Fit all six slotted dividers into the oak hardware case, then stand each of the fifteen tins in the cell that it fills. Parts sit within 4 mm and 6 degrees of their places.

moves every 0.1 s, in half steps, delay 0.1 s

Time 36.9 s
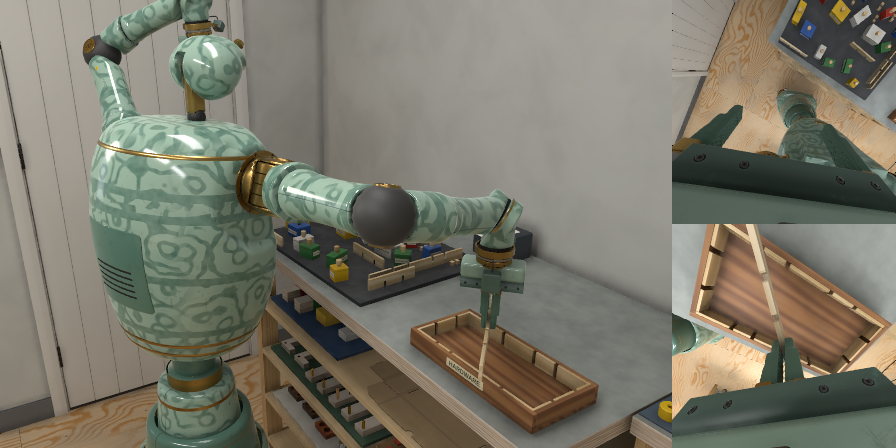C520 R569644501500600500598500479005e517574455 L417552639506600507577500437110e350531648

R500498500500448500500e499512499
R500498500500446500500
R499500499499446501500
R499504499499448501500
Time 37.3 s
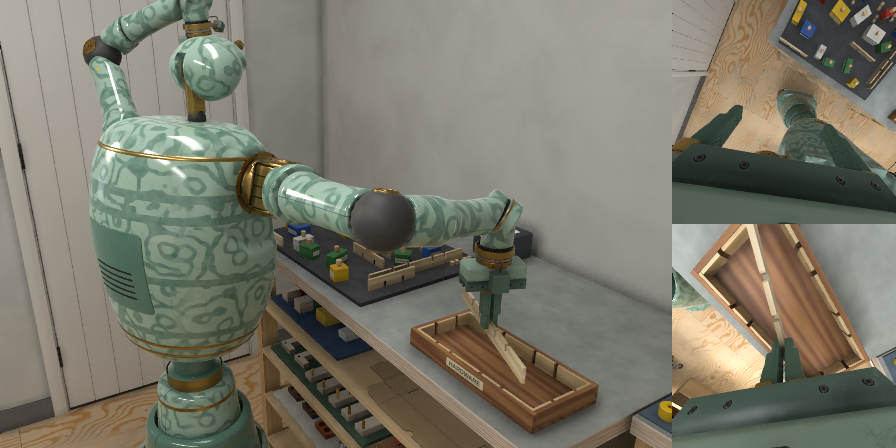C520 R569644501500600500598500521005e517576455 L417552639506600507577500437110e350531648

R500516500500456500500
R500528500500466500500
R500534500500480500500e504514501
R500534500
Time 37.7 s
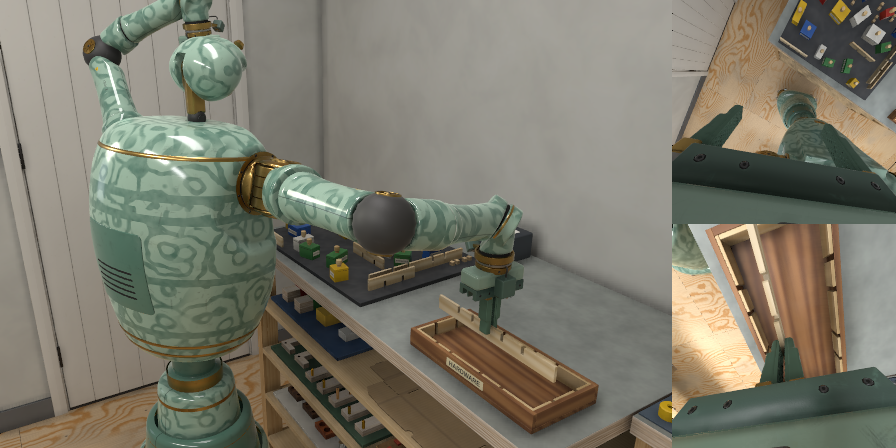C520 R569649501500600500587501550005e518578455 L417552639506600507577500437110e350531648

R499522499500498500500
hold
hold
hold
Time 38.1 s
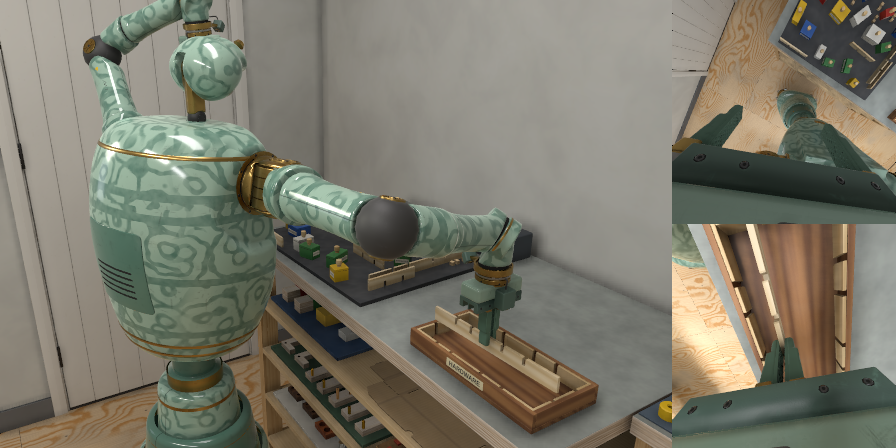C520 R569653501500600500586500551005e518578456 L417552639506600507577500437110e350531648

R499500501504502501500
R496502504510504501500
R496504504510502501500
R497508503
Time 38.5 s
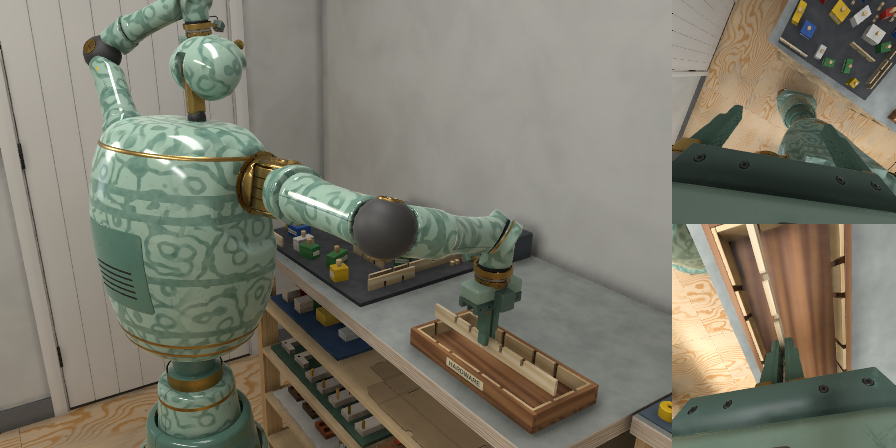C520 R569654502499600505587498550005e517579455 L417552639506600507577500437110e350531648

R500510500501500501500
R499510499
R500508497
R503504494
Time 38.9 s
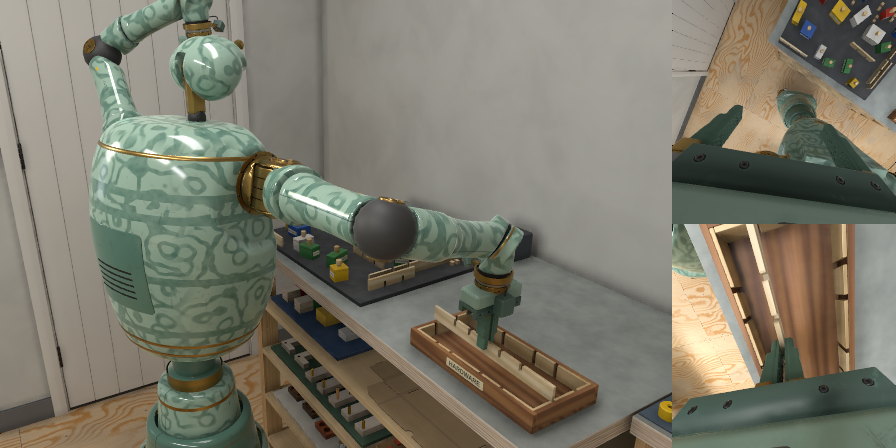C520 R569656502498600506587499550005e517579455 L417552639506600507577500437110e350531648

R503500494
R500500497499500499500
R500504500497500497500
R500508500496500496500
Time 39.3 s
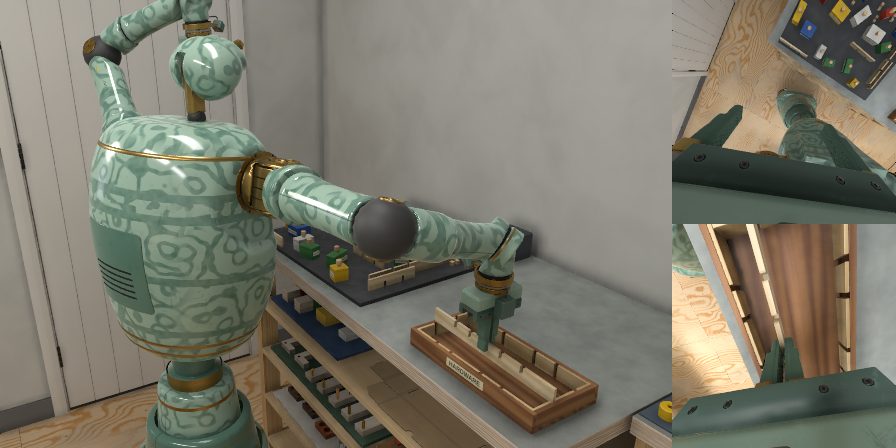C520 R569657502499600505587498550005e517579455 L417552639506600507577500437110e350531648

R500510500494500497500
R500510500496500499500
R500512500
R499512499
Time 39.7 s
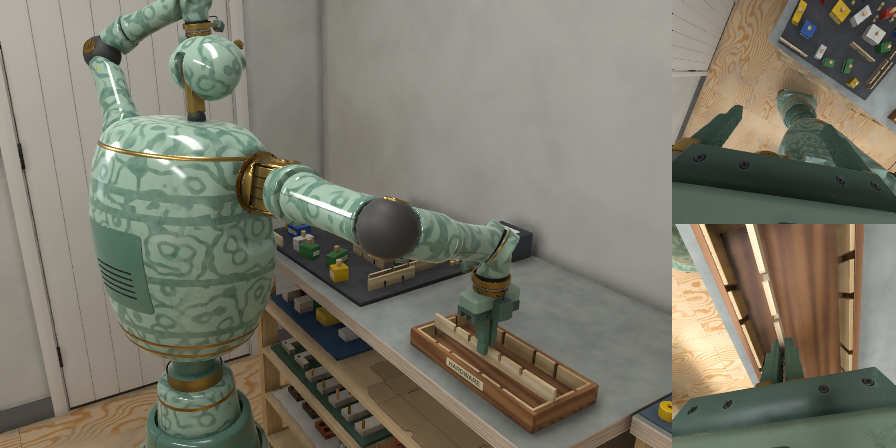C520 R569659502500600502587499550005e519579456 L417552639506600507577500437110e350531648

R499510499
R500510500
R500510500
R500510500
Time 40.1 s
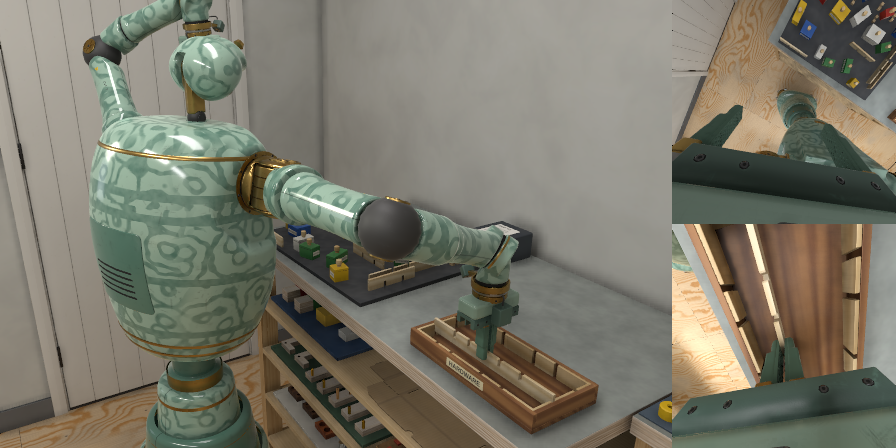C520 R569662502500600502587499550005e519579456 L417552639506600507577500437110e350531648

R499510499
R499508499
R500504500
R500502500500500500513
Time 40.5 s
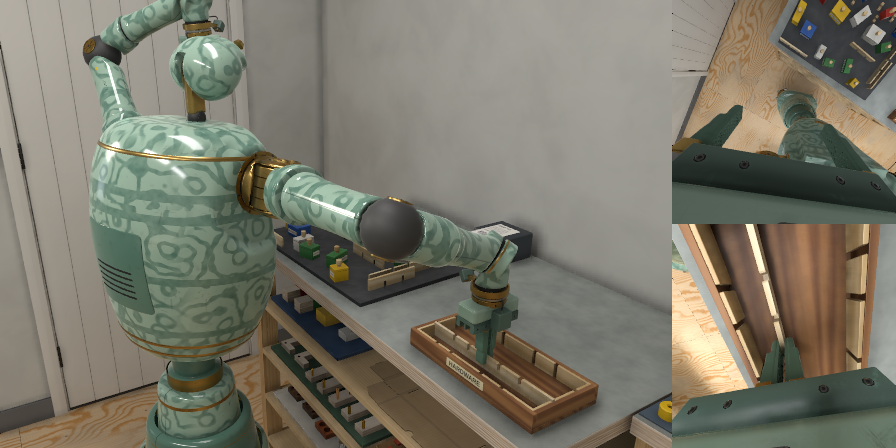C520 R569663502500600502587499550005e520579457 L417552639506600507577500437110e350531648

hold
hold
hold
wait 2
R500472500e488502492
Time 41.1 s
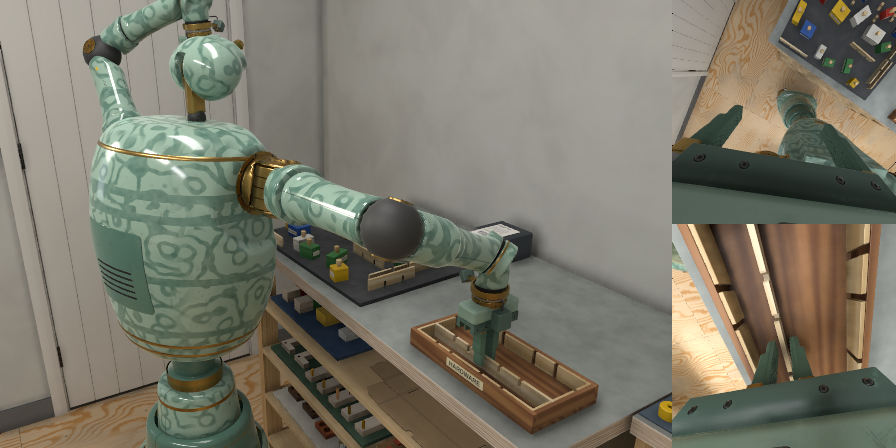C520 R569664502500600502587498550018e520579457 L417552639506600507577500437110e350531648

R500444506500502500504
R501432531500512500500
R502436559500522500500
R503460593500534500500
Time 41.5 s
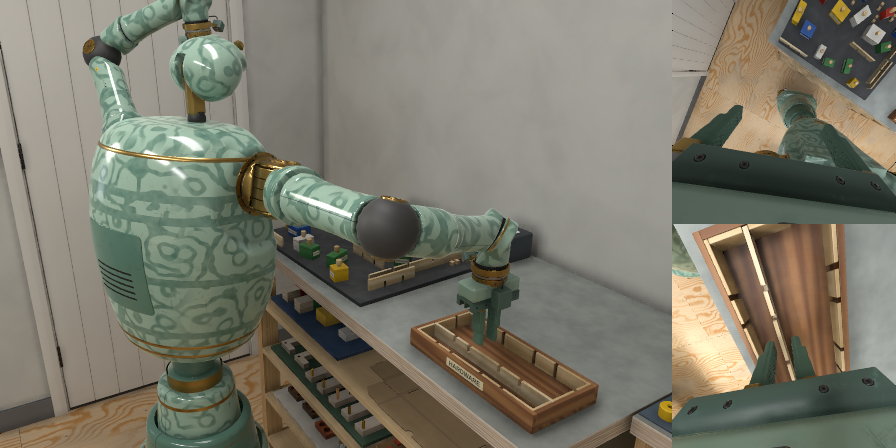C520 R569650508501600502591498542022e520578457 L417552639506600507577500437110e350531648

R503486615501542501500
R500496623501544501500
R496498625501546501500
R492500623500548500500
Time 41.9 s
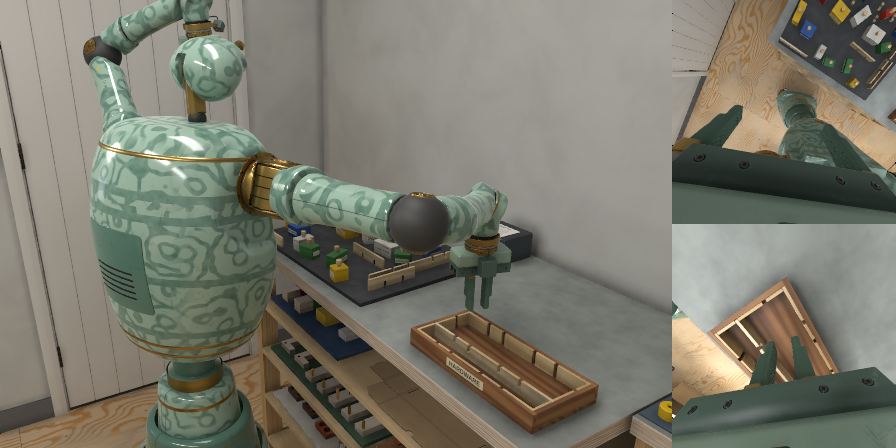C520 R569648537501600502600499506022e535582471 L417552639506600507577500437110e350532648

R489500621500546500500
R485500622500546500500e553520593
R483498621501546499500e545518596
R480496618501546499500e538512601
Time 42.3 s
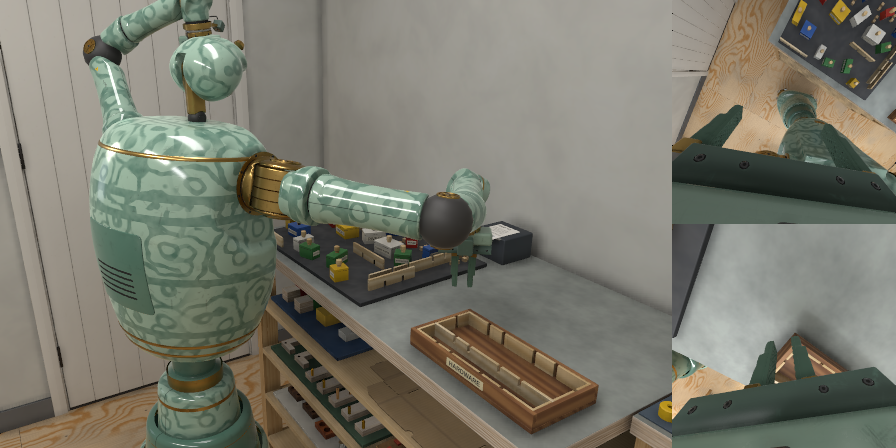C520 R567648561501600501597499475022e547588492 L417552639505600507578500437110e350531648

R476500617501546501500e529512601
R475498618500546500500e522508608
R469500616500546500500
R466500616501546499500
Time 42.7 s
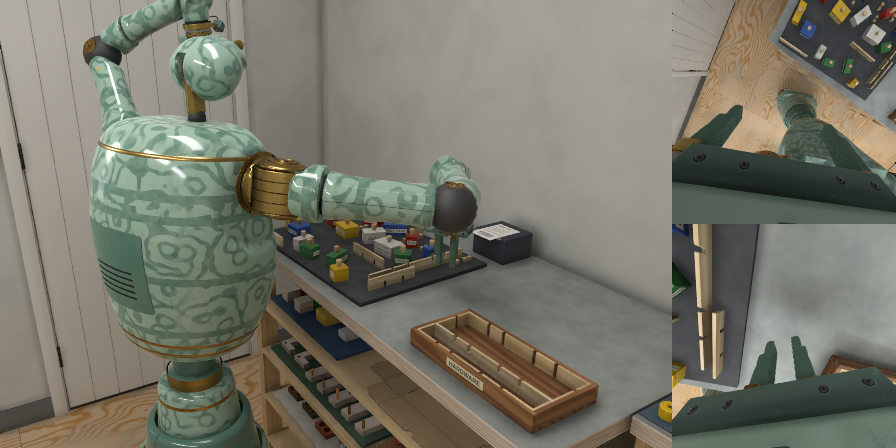C520 R561648587500600500582500443022e552589516 L417552639505600507577500437110e350531648

R464500612501544499500
R465502602501540499500
R468504585503534500500
R475508562503526500500
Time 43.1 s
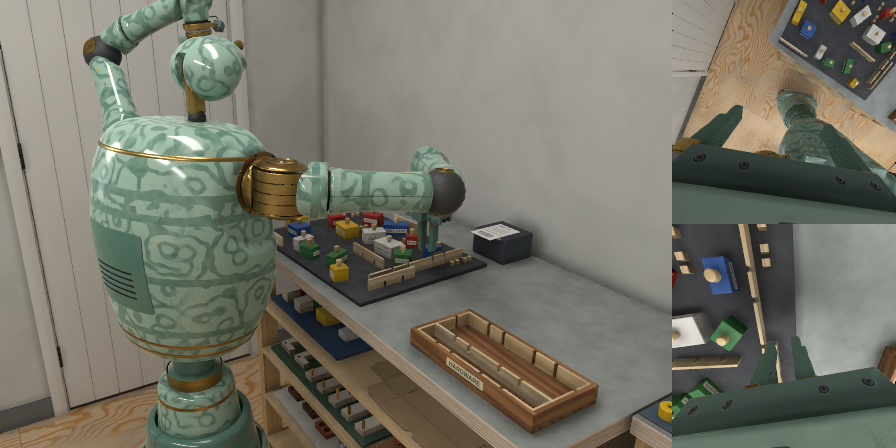C520 R554649610500600499561499421022e550589538 L417552640506600507577500437110e350531648

R484510537501518501500
R492508517
hold
R500500500501500499500
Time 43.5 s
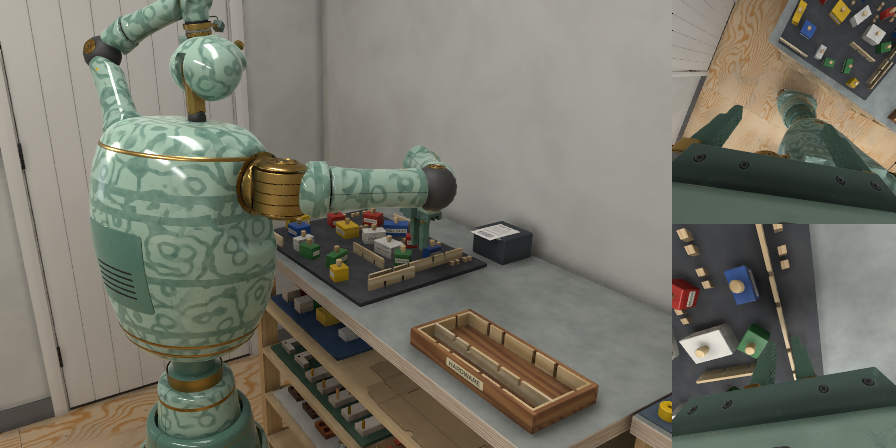C520 R552651615499600500554500416022e548590544 L417552639506600507577500437110e350531648

hold
hold
R498510496
R498522493500502500500
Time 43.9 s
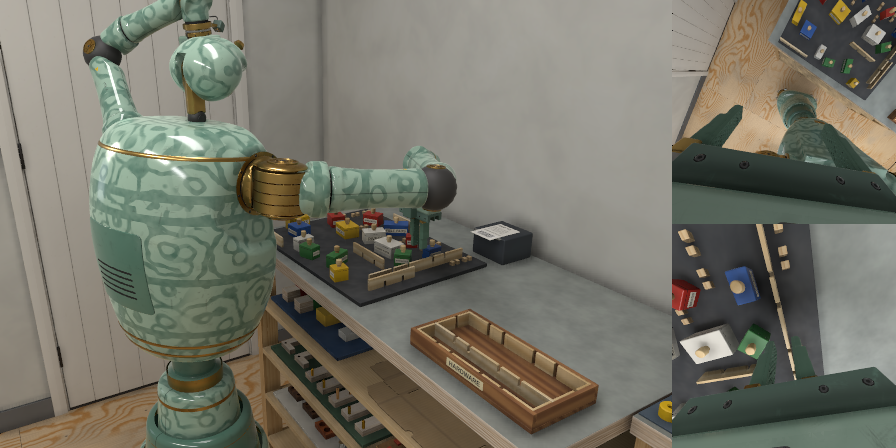C520 R552651615500600500554500416022e548590543 L417552639506600507577500437110e350531648

R497528494
R497532497
R500540500
R500544500
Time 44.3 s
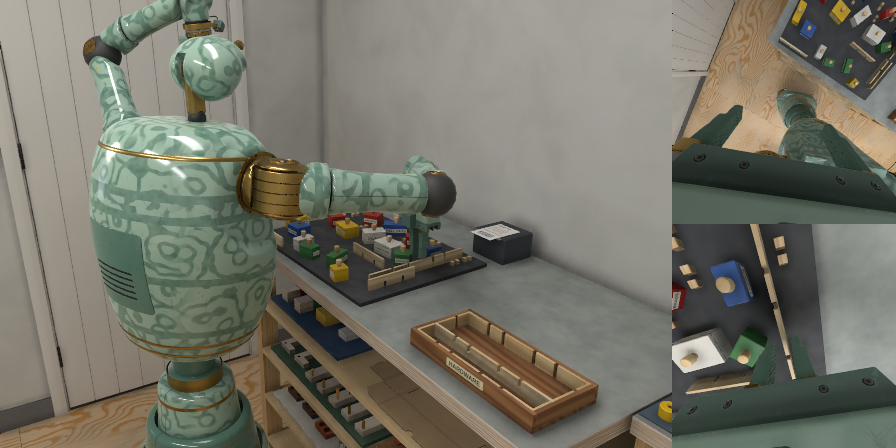C520 R551659614500600500553500415022e548594543 L417552639506600507577500437110e350531648

R499532499
R499514499
R499502499
hold
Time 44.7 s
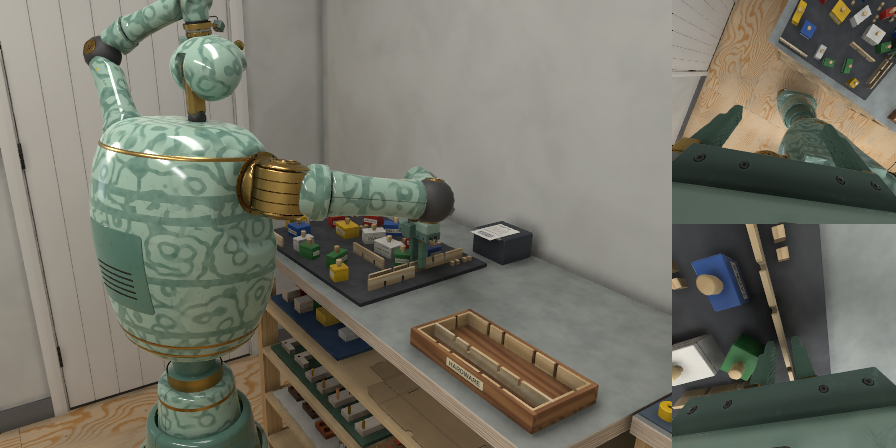C520 R551664614500600500553500415022e547597544 L417552639506600507577500437110e350531648

R500500500
R500500500500500500478
hold
hold
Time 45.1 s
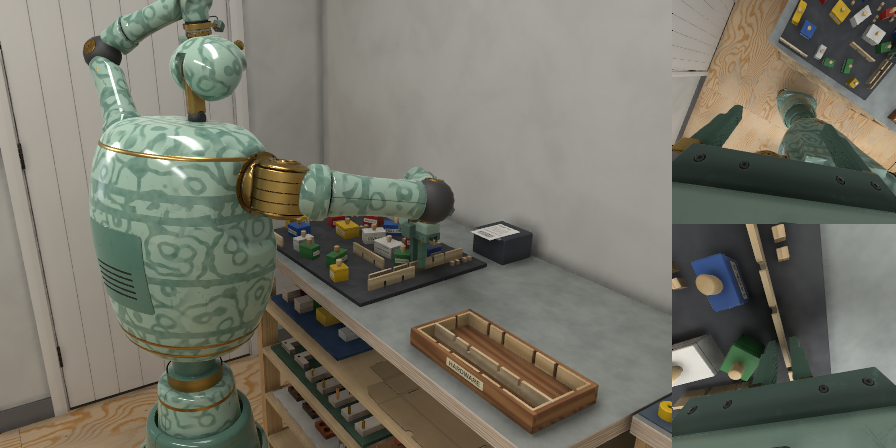C520 R551664614500600500553500415005e547597544 L417552639506600507577500437110e350531648

hold
R501496499
R501486499
R500472500
R497448500
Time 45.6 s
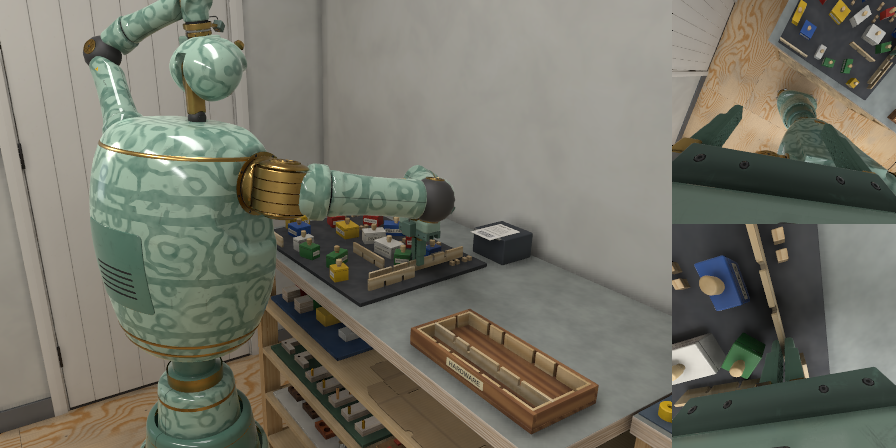C520 R551659614500600500553500415005e548595543 L417552639506600507577500437110e350531648

R500432500
R500438500
R500454500
R501474499
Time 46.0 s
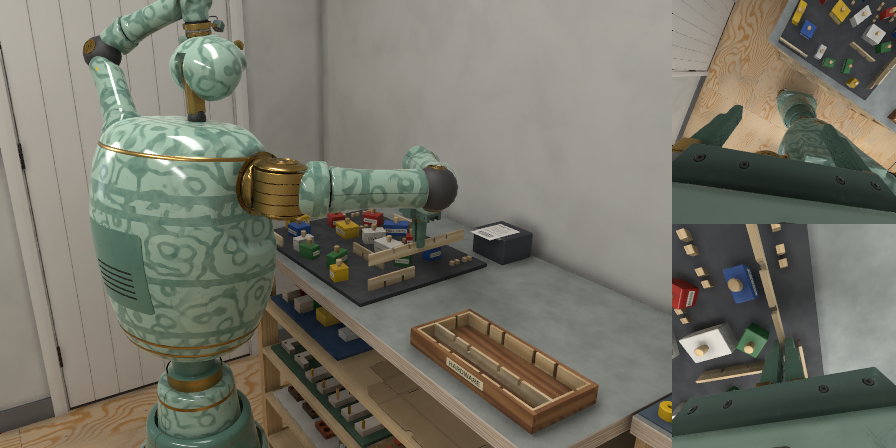C520 R551648614500600500554500416005e549589543 L417552639506600507577500437110e350531648

hold
hold
hold
R510490477500490500500
R522482450500478500500
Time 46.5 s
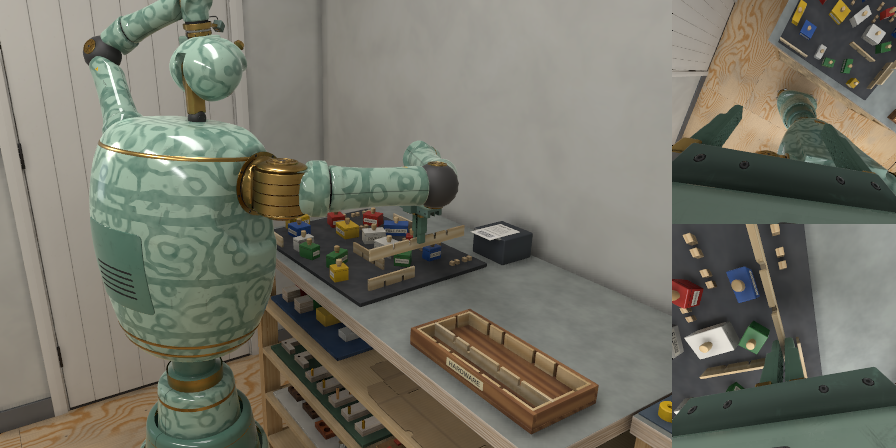C520 R552646612500600500556500417005e549588541 L417553640506600507577500437110e350531648

R534484420500466500500
R543492398499458501500
R547498385499452501500
R544500382499450501500
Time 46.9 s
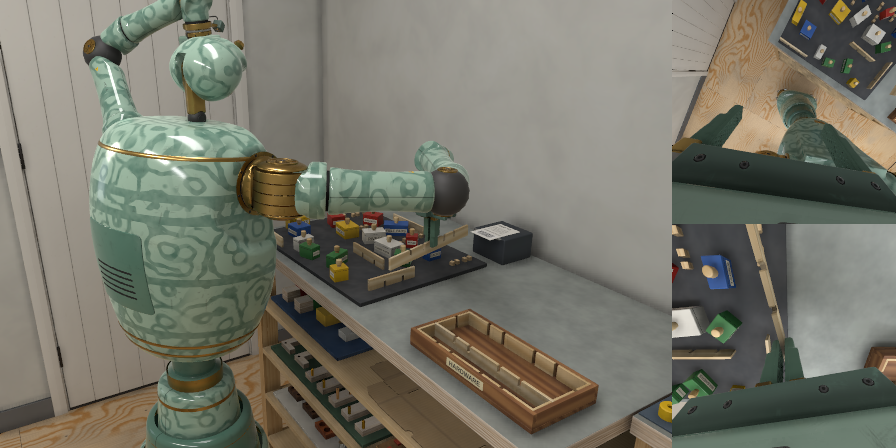C520 R560644595500600501575500434005e552588520 L417552639506600507577500437110e350531648

R541500380499450501500
R539500378499452501500
R539500378497452500500
R535500380497450500500
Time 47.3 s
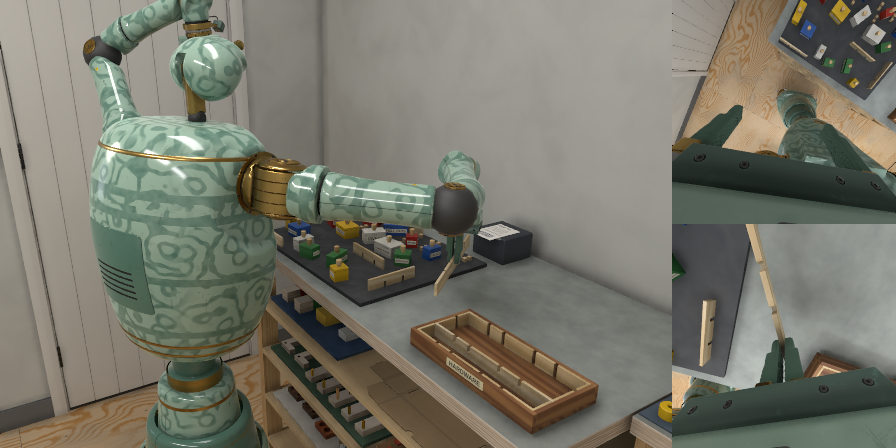C520 R570644566500600501596500471005e549588497 L417552639506600507577500437110e350531648

R534500378499450501500
R531498379499452501500
R528498376499452501500
R527500377500452500500
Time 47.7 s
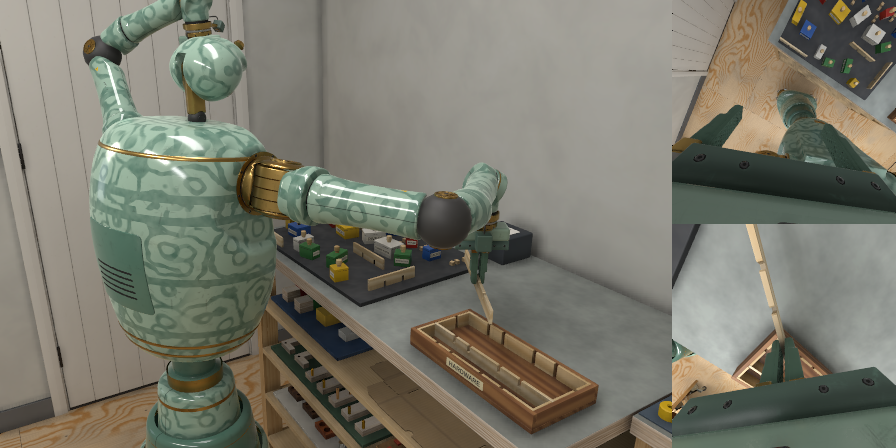C520 R576644542500600500600500504005e540584478 L417552639506600507577500437110e350531648

R524500377500450500500
R521504378497450500500
R517514393499458499500e460492455
R512526413500466500500
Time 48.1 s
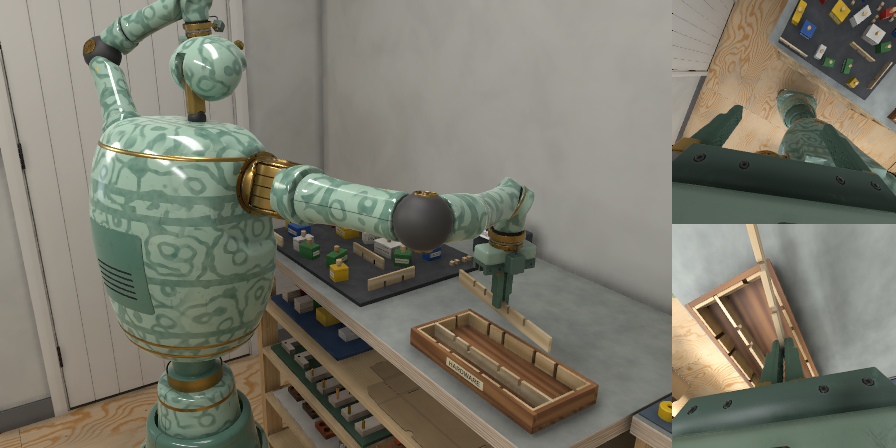C520 R581645515500600500592500540005e529580465 L417552639506600507577500437110e350531648

R507534452500480500500
R501536484
R500522500499498499500
hold
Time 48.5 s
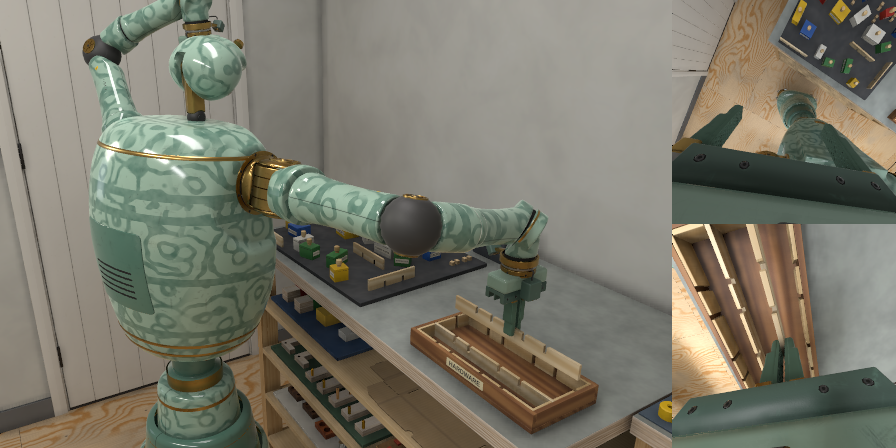C520 R583653507500600500586500551005e528580464 L417552639506600507577500437110e350531648

hold
hold
hold
R499502501501502501500
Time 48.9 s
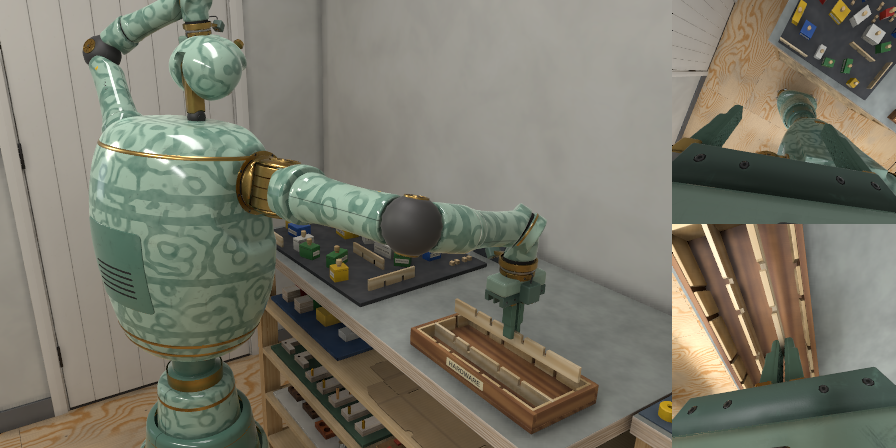C520 R582653507500600501586500551005e528580464 L417552639506600507577500437110e350531648

R499504501506504503500
R499506501507502504500
R499508501
R500510500
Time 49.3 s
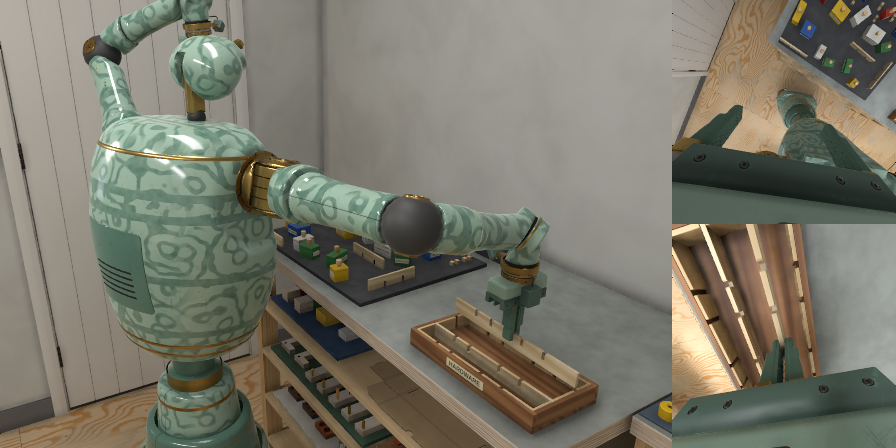C520 R582654507498600504587500550005e528581464 L417552639506600507577500437110e350531648

R500510497
R500508497
R501504496
hold
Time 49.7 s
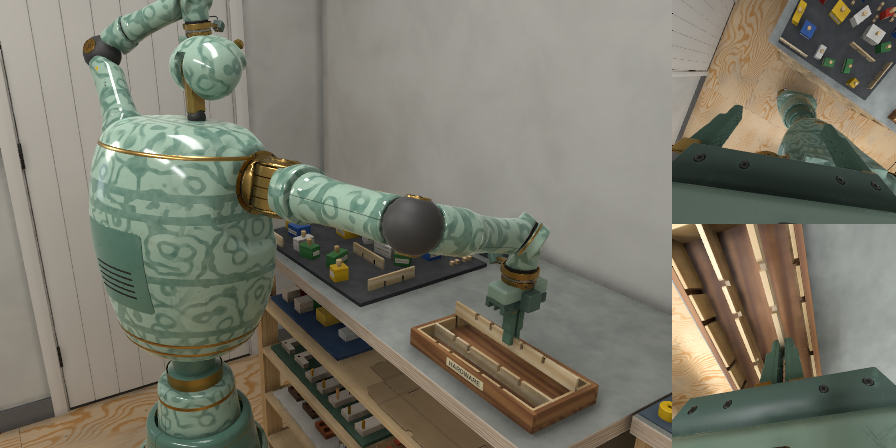C520 R583656507498600504587500550005e528581464 L417552639506600507577500437110e350531648

R500500500499500499500
R500504500497500497500
R500508500494500497500
R500510500494500497500
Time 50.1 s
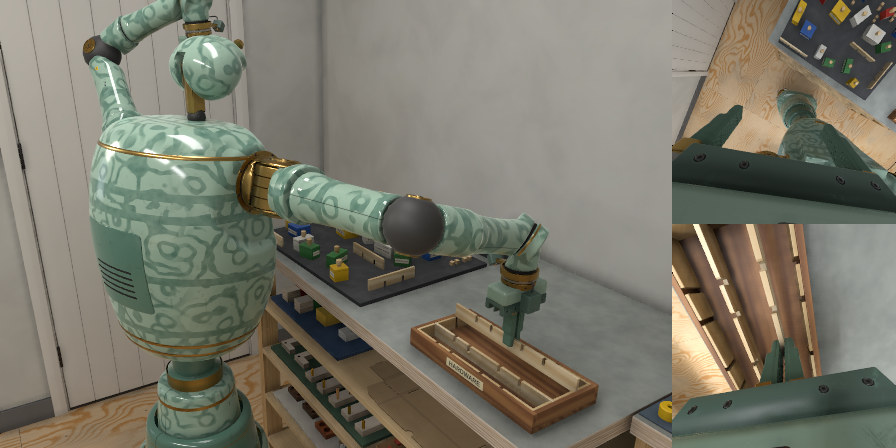C520 R583658507499600502587500550005e529581464 L417552639506600507577500437110e350531648

R500510500
R500510500
R499510499
R499510499
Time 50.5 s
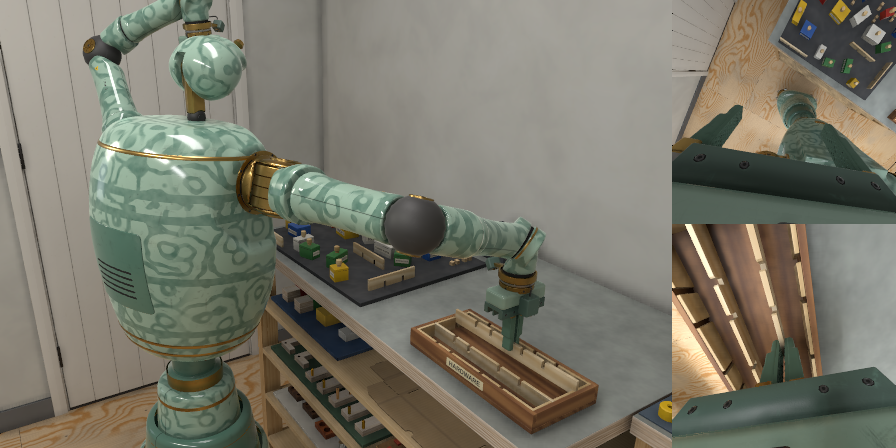C520 R583660507500600501587500550005e529581465 L417552639506600507577500437110e350531648

R499510499
R500510500
R500510500
R500510500
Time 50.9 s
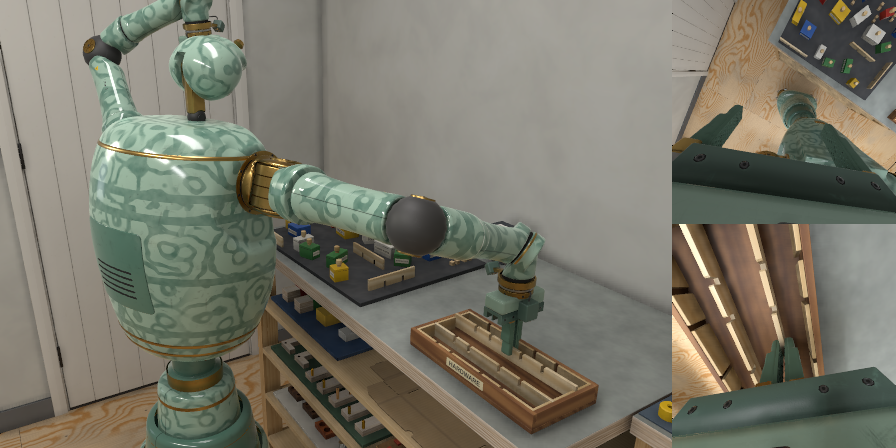C520 R583663507500600500587500550005e530581466 L417552639506600507577500437110e350531648

R500508500
R500506500500500500513
hold
hold
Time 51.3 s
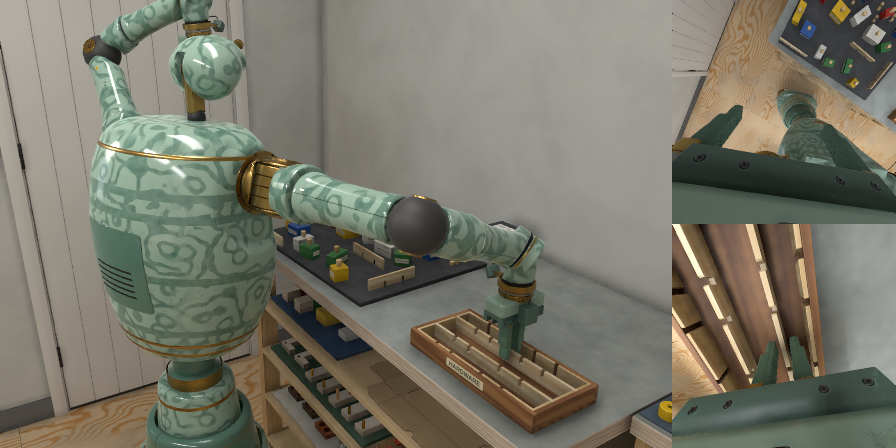C520 R583664507500600501587500550018e530582466 L417552639506600507577500437110e350531648

hold
R497480500
R497460500
R500448500
R500446500
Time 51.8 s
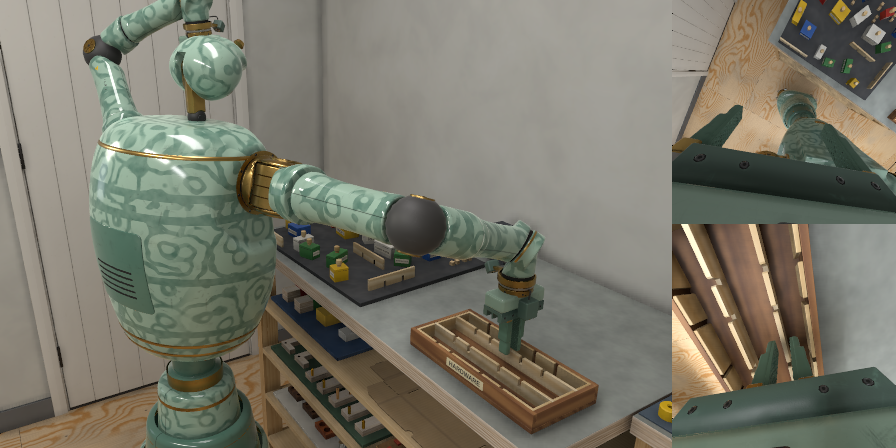C520 R582658507500600500587500550018e529580464 L417552639506600507577500437110e350531648

R500458500
R500474500
hold
R500496500
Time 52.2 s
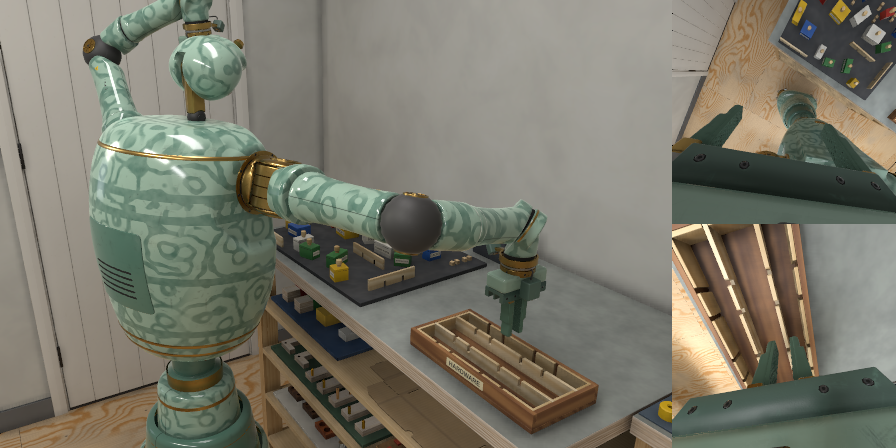C520 R583650507500600500587500550018e528579463 L417552639506600507577500437110e350531648

hold
hold
hold
B503504500
B507510500
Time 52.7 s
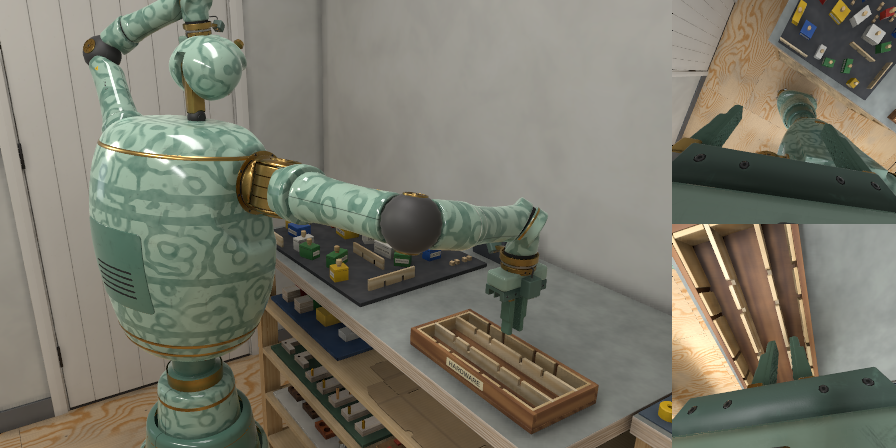C520 R582650507500600501587500550018e528579464 L417552639505600508577501437110e350531649

B511517500
B516524500
B521530500
B524536500
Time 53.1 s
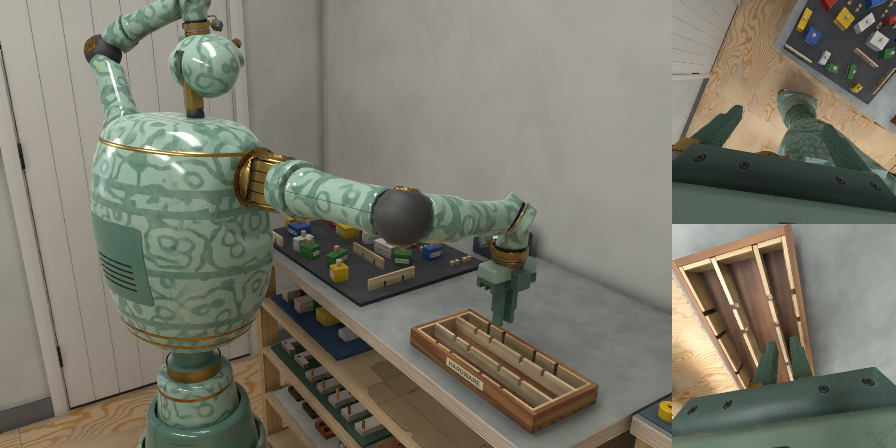C520 R579650519500600501587500550018e524579476 L414552651506600508577500437110e347531660

B527541500
B530544500
B531546500
B532547500
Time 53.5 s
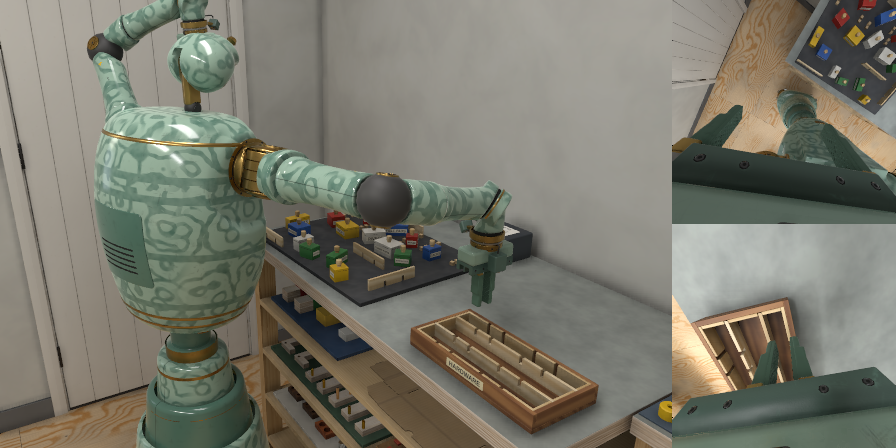C520 R572650544500600500587500550018e518579498 L406552677506600507577500437110e340531682

B532546500
B530545501
B529543501
B527540500
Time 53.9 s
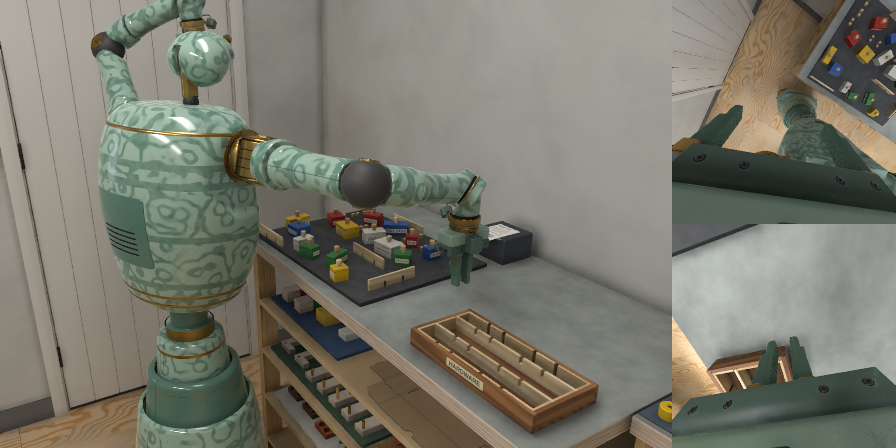C520 R565650567500600500587500550018e511580521 L399552700506600507578500437110e333531706

B523534500
B520529500
B516523500
B511517500
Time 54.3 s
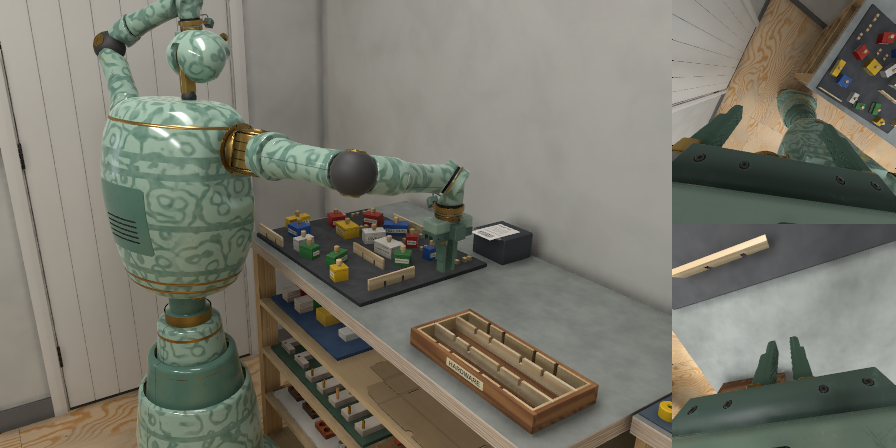C520 R561650580500600500587500550018e507580536 L396552713506600507578500437110e329531721

B506509500
hold
R501502496
hold
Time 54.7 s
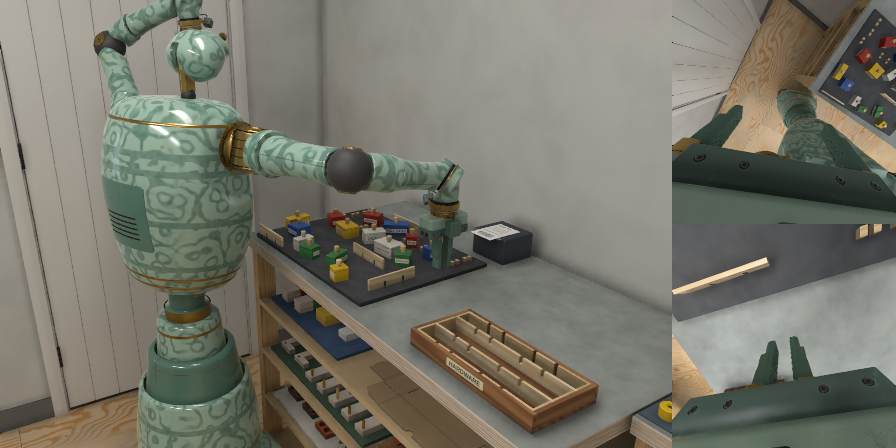C520 R561650583500600500587500550018e506579539 L395552715506600507578500437110e328531723

hold
hold
hold
hold
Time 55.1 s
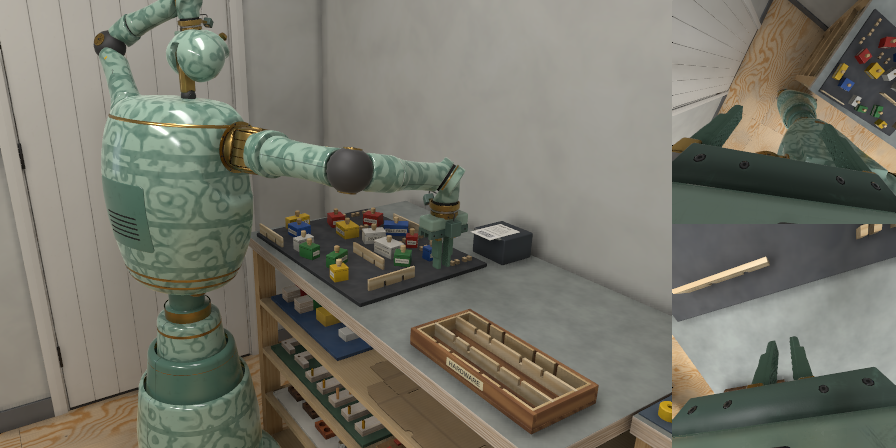C520 R561650583500600500587500550018e506580539 L395552715506600507578500437110e328531723

R498494526500500500504
R495488555
R494490582
R494494604500498500500
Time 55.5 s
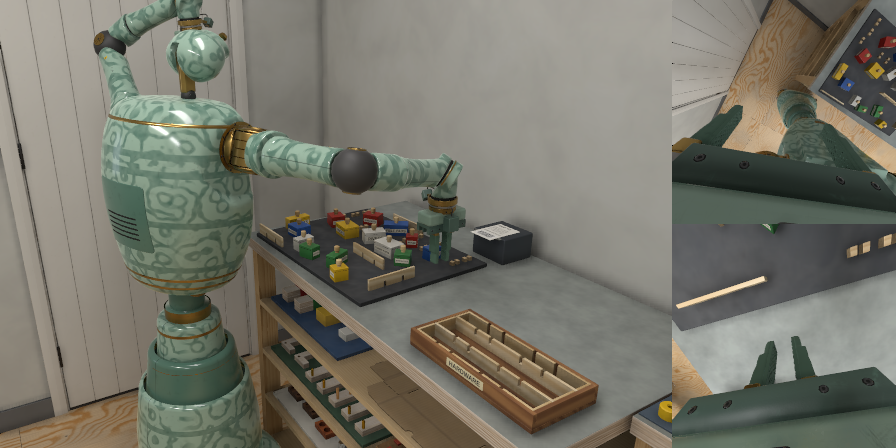C520 R560649593500600500587500550022e510581543 L395552715506600507578500437110e328531723

R493498616
R492500618
R490500619
R492500621501498499500
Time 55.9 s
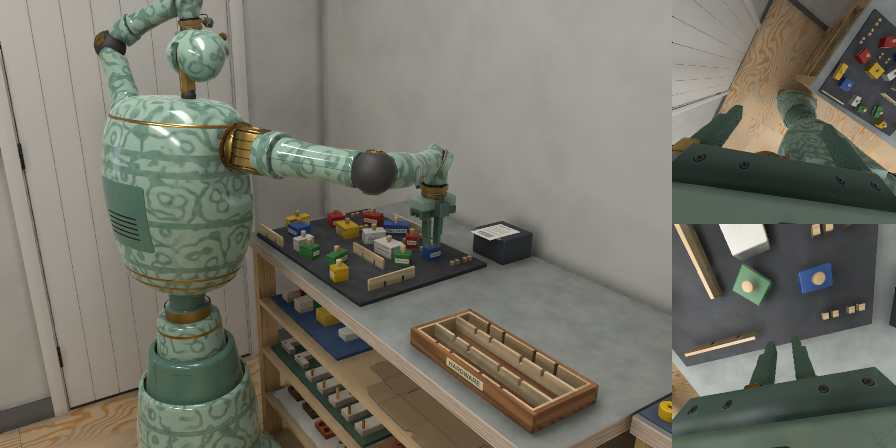C520 R558648619499600500586501551022e521586559 L395552715506600507578500437110e328531723

R492498618
R492498618e532514592
R490500619e528508602
R492498621501498499500
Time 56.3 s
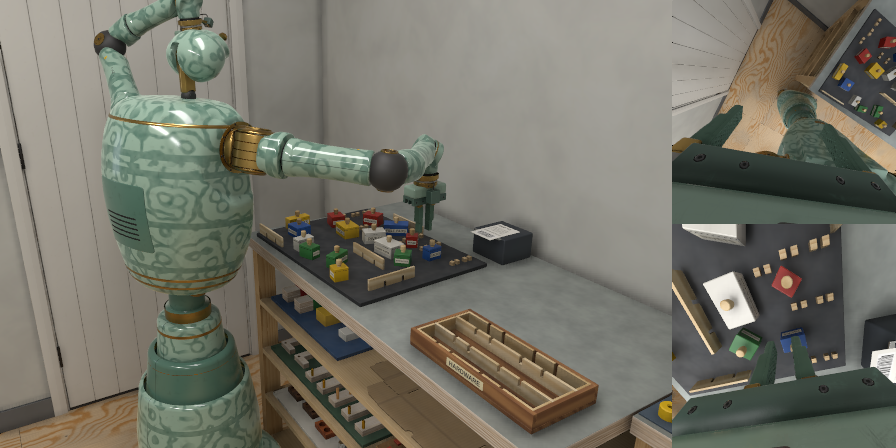C520 R557648645500600500586500551022e528589580 L395552715506600507578500437110e328531723

R490498619
R492500618
R492500618501498499500
R491500615
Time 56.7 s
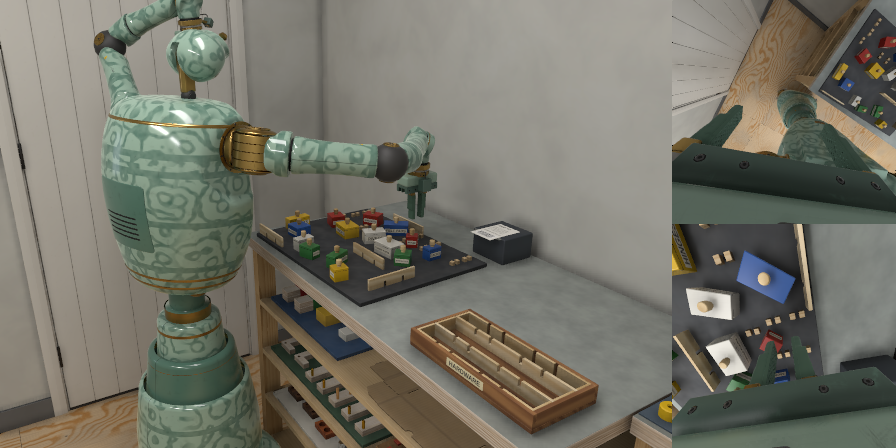C520 R555648672499600500585501553022e529591605 L395552715505600507578500437110e328531723

R492500602
R493502587
R497508565501498499500
R499510543
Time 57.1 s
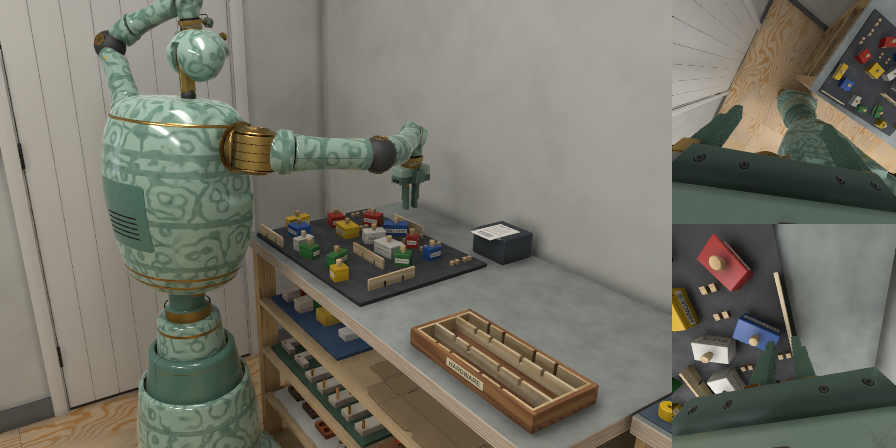C520 R553649692499600500585501553022e523592627 L395552715506600507578500437110e328531723

R499508518
hold
hold
hold
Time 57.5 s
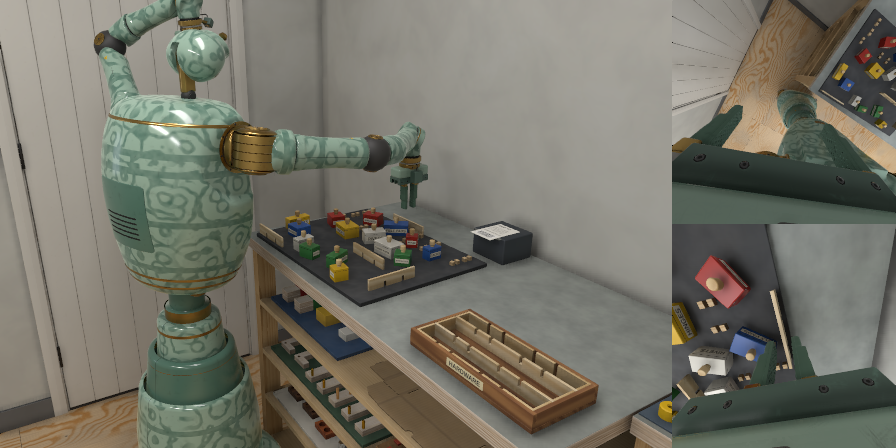C520 R553650694500600500585500553022e522593629 L395552715506600507578500437110e328531723

R501510496500502500500
R500522492499504499500
R500528492
R500532497
